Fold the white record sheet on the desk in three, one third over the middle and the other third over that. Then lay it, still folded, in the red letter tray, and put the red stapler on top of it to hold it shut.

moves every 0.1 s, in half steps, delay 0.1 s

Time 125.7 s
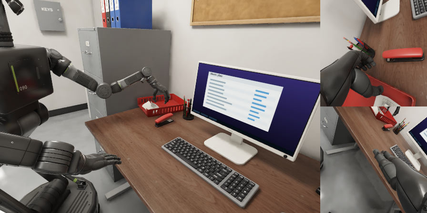C523 R446619359502600505539495592029t556604575i527643597m504653602r482645597l460623585e376533310 L504610523504600503408503539058t515490624i521417626m504416625r488416622l472414609e412585507

L515496413502552500500
L517496414502554498500
L516506422502550498500
L512518433502542498500
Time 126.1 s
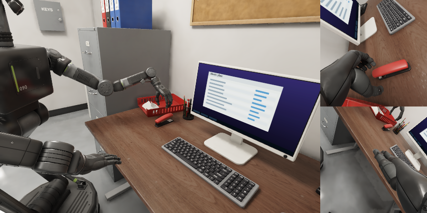C523 R446619359502600505539495592029t556604575i527643597m504653602r482645597l460623585e376533310 L507610508506600504425502566058t515490624i521417626m504416625r488416622l472414609e416580504

L506534456500526500500
L501544482
L500532500
hold
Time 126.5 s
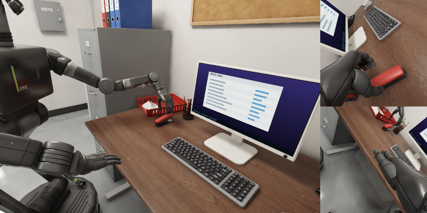C523 R446619359502600505539495592029t556604575i527643597m504653602r482645597l460623585e376533310 L509618500506600503437501577058t515490624i521417626m504416625r488416622l472414609e419576502

hold
hold
hold
L498516502t500499500m500501500r500504500l500504500
L498534502500502500500t500494500i500502500
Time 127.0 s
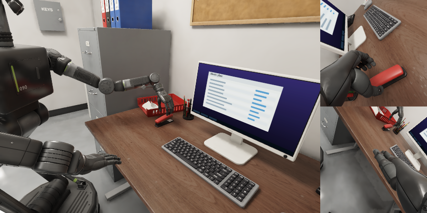C523 R446619359502600505539495592029t556604575i527643597m504653602r482645597l460623585e376533310 L509618500506600503436502577058t515490624i521417626m504416625r488416622l472414609e419576503

L498546502t500497500m500502500r500502500l500502500
L500544502t500498500i500501500m500501500r500501500
L500542502t500494500i500503500m500502500
L498538502t499500500i500501500m500500501
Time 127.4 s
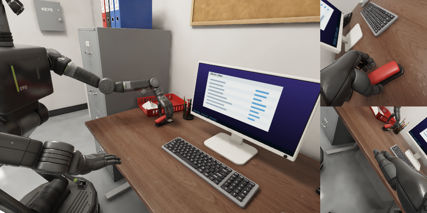C523 R446619359502600505539495592029t556604575i527643597m504653602r482645597l460623585e376533310 L509628500506600503437501578051t515485624i521419626m504418625r488420622l472418609e419576503

L498524502500502498500t500496500i500503500m500502500
Lt500502500i500501500m500502500l500501500
hold
hold
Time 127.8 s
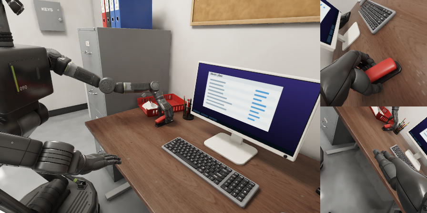C523 R446619359502600505539495592029t556604575i527643597m504653602r482645597l460623585e376533310 L509631501507600503438502578049t515485624i521421626m504420625r488420622l472418609e419576504

hold
Lt500495500i500506500m500505500r500505500l500506500
Lt500495500
Lt500495500i500506500m500505500r500505500l500506500
Lt500496500i500506500m500505500r500505500l500506500
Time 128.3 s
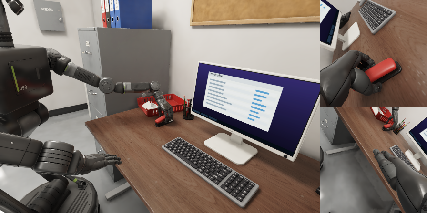C523 R446619359502600505539495592029t556604575i527643597m504653602r482645597l460623585e376533310 L509631501507600503438502578039t515481625i521427626m504425625r488425622l472424609e419576504

Lt500496500i500507500m500505500r500505500l500506500
Lt500496500i500507500m500505500r500505500l500505500
Lt500496500i500507500m500505500r500505500l500505500
Lt500495500i500507500m500505500r500505500l500505500
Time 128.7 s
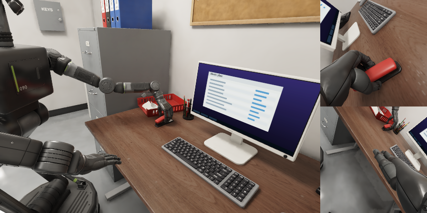C523 R446619359502600505539495592029t556604575i527643597m504653602r482645597l460623585e376533310 L509631501507600503438502578027t515476625i521435626m504432625r488431622l472431609e419576504

L498498502t500495500i500502500m500505500r500505500l501500500
Lt500500499i500500499m500505500r500505500
Lm500505500r500505500
Lt500501500m500505500r500505500
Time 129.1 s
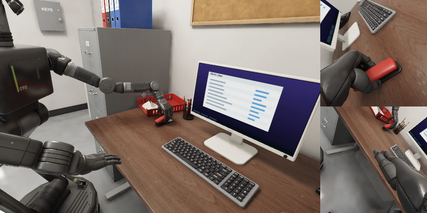C523 R446619359502600505539495592029t556604575i527643597m504653602r482645597l460623585e376533310 L509631501507600503438502578023t515475624i521436626m504438626r488438622l473431609e419576504

Lm500503500r500506500
Lt500492499i500504499m500501499r500504500
Lt501483496i500508498m500502498r500503499
Lt502477493i499511497m500504498r500504498l500501500
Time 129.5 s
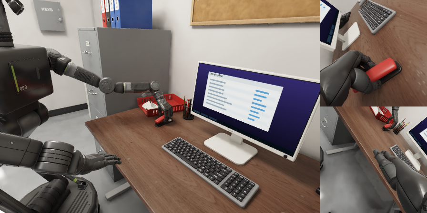C523 R446619359502600505539495592029t556604575i527643597m504653602r482645597l460623585e376533310 L509631501507600503438502578019t515473624i521438625m504440625r487441622l473431609e419576504

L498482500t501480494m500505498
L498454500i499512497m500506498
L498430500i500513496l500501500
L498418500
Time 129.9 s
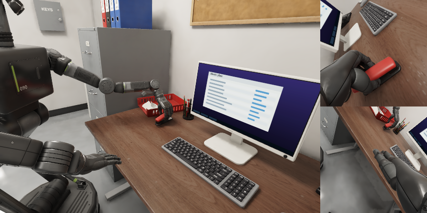C523 R447619359502600505539495592029t556604575i527643597m504653602r482645597l460623585e376533310 L509625501507600503438502578016t516471623i521438625m504441625r487441622l473432609e418576503

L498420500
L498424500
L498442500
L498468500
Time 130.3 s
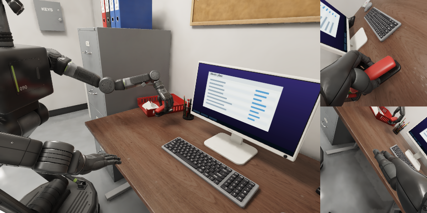C523 R446619359502600505539495592029t556604575i527643597m504653602r482645597l460623585e376533310 L509612501507600503438502578007t516465622i521443624m504444624r487443621l473432609e419575503

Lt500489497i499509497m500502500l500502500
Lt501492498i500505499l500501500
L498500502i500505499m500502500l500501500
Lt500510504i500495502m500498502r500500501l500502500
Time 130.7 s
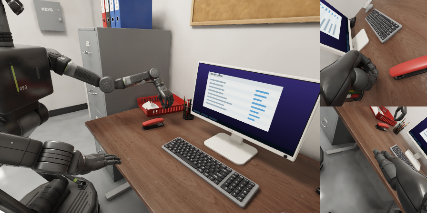C523 R446619359502600505539495592029t556604575i527643597m504653602r482645597l460623585e376533310 L509610500507600503438502578000t515456620i521447623m504447623r488445620l472434609e420574503

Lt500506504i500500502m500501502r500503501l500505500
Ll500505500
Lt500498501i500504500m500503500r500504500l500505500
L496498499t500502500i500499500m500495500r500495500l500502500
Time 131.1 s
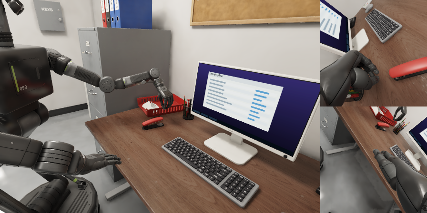C523 R446619359502600505539495592029t556604575i527643597m504653602r482645597l460623585e376533310 L509610501507600503438502578000t515462624i521447625m504448625r488448621l472439609e420574503

L487500494500504502500t500508500i500490500m500488500r500492500l500495500
L476502486498508502500t500514500i500484500m500486500r500487500l500491500
L469504480498512502500t500517500i500482500m500485500r500485500l499485500
L465506478497512504500t500518500i500482500m500483500r500483500l500487500
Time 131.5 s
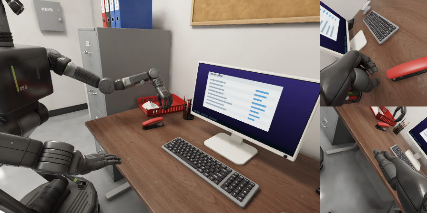C523 R446619359502600505539495592029t556604575i527643597m504653602r482645597l460623585e376533310 L506611498506600502441502581027t515475624i521432625m504433625r487434621l472430609e418577502

L465506480497512504500t500513500i500487500m500485501l501489500
L465506480497512504500r500489500l501492500
L463506479497514504500r500494500l500494500e484522507
L463506477497514504500m500499500e483522515
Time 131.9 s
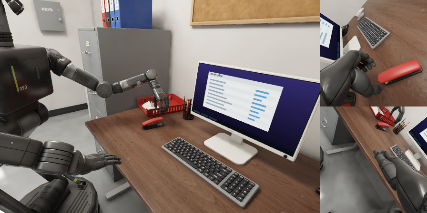C523 R446619359502600505539495592029t556604575i527643597m504653602r482645597l460623585e376533310 L499612493504600500449502586053t515487624i521419625m504419626r487419622l472417610e415583501

L465506480497512504500e482520519
L469508480497510504500e486518510
L474510485497508504500
L478516488
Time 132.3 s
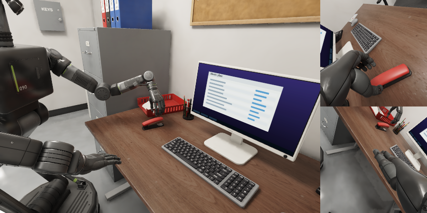C523 R446619359502600505539495592029t556604575i527643597m504653602r482645597l460623585e376533310 L493614490501600499455502589054t515488624i521419625m504418626r487419621l472416609e412587503

L481518493
L485518493
L491510496
hold
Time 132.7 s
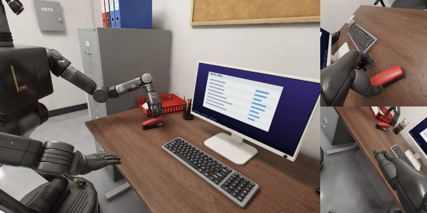C523 R446619359502600505539495592029t556604575i527643597m504653602r482645597l460623585e376533310 L490618488501600498456502590054t515488624i521419625m504418626r487419621l472416609e409590503

L498498502
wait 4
L499498504
hold
hold
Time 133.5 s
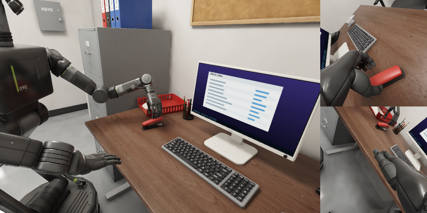C523 R446619359502600505539495592029t556604575i527643597m504653602r482645597l460623585e376533310 L490618488501600498456502590054t515488624i521419625m504418626r487419621l472416609e409590503

hold
L498516500500502500500
L498534500
L498546502
L498544502
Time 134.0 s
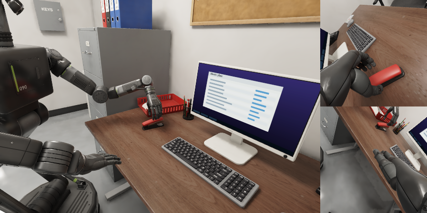C523 R446619359502600505539495592029t556604575i527643597m504653602r482645597l460623585e376533310 L490622488501600498456502590054t515488624i521419625m504418626r487419621l472416609e408591503

L498542502500502500500
L498540502
L498524502
hold
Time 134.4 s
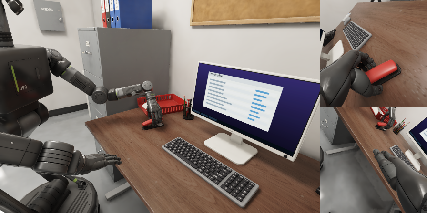C523 R446619359502600505539495592029t556604575i527643597m504653602r482645597l460623585e376533310 L490631488500600498457502590054t515488624i521419625m504418626r487419621l472416609e407592503

hold
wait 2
Lt500494500i500505500m500505500r500505500l500504500
hold
Lt500495500i500505500m500506500r500505500l500504500
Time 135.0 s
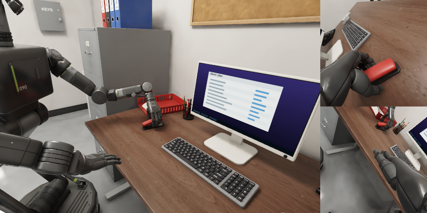C523 R446619359502600505539495592029t556604575i527643597m504653602r482645597l460623585e376533310 L490631488501600498457502590048t515485624i521422625m504421626r487421622l472419610e407592503

Lt500496500i500505500m500506500r500505500l500504500
Lt500496500i500505500m500506500r500505500l500504500
Li500505500m500506500r500505500l500504500
Lt500496500i500505500m500506500r500505500l500504500
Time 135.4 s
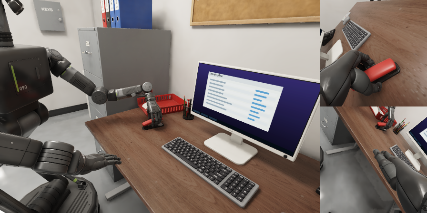C523 R446619359502600505539495592029t556604575i527643597m504653602r482645597l460623585e376533310 L490631488501600498457502590036t515480624i521428625m504429626r487428622l472424609e407592503

Lt500496500i500505500m500506500r500505500l500504500
Lt500496500i500505500m500506500r500505500l501504500
Lt500496500i500505500m500506500r500505500l501505500
Lt500496500i500499500m500506500r500505500l500505500
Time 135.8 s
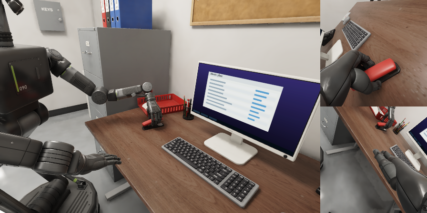C523 R446619359502600505539495592029t556604575i527643597m504653602r482645597l460623585e376533310 L490631488501600498457502590025t515475624i521433626m504436626r487434622l472429610e407592503

Lt500496500i500498500m500501500r500505500l500505500
L498500502t500496499i500504499m500502499r500506500l500501500
Lt501486496i500510498m500504498l501501499
Lt502477492i500514496m500507496r500503499l501502499
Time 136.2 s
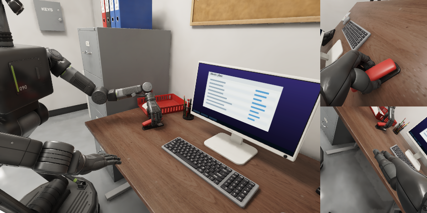C523 R446619359502600505539495592029t556604575i527643597m504653602r482645597l460623585e376533310 L490631488501600498457502590022t515473624i521435625m504438626r487439622l472432610e407592503

Lt502476491i499513496m500507496r501504498
Lt501477492i499513496m501508497l500501500
Lt501479493
Lt500480494r500503499l500501500
